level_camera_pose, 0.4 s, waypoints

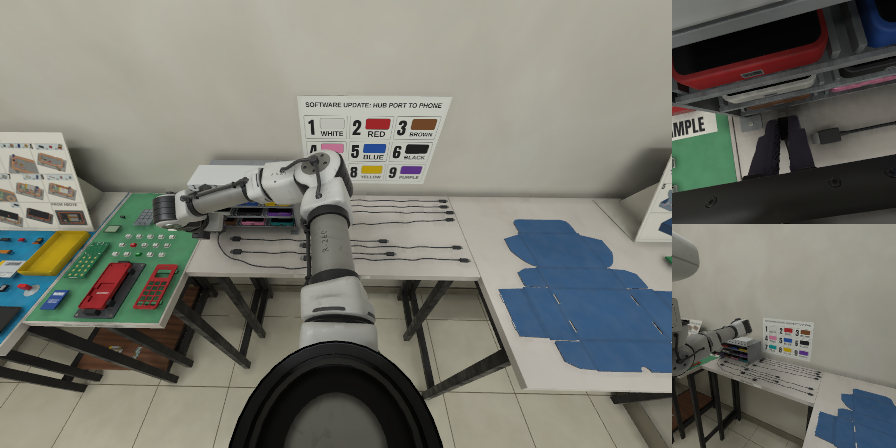R -363 583 494, 1 86 51, 100 -1 -2, 11. Base. Head 0 49. Camera 620, 0 75 66, 100 0 0
R409646373501586551600499498011 B500500500 E500500

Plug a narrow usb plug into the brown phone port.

R409646375501586551600500498000 E499500
